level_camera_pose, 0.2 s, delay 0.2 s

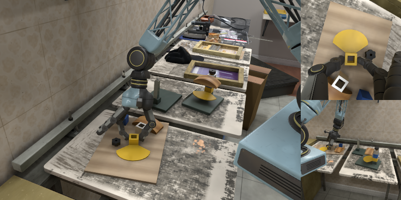R -35 558 720, -6 93 -36, -100 -7 -2, 32, tips 0 -29 176, 30 122 160, 0 26 178, -30 121 160. Camera 600, 2 49 87, 100 -4 0
R491640430494593464400493498032t500500500i500500500m500500500r500500500

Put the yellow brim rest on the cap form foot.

R491638430494593464400493498013t500528489i500489508m500460481r500490508
